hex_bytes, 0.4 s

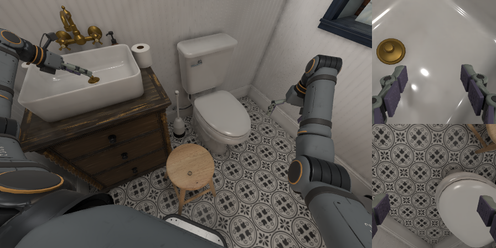R 404 473 403, 0 100 0, -94 0 34, 106. L -462 385 594, 40 76 51, 89 -18 -42, 70. Camera 1306, 0 79 62, 100 0 0

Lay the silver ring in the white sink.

7FF8048008008007FF001978C937246716E6A13570
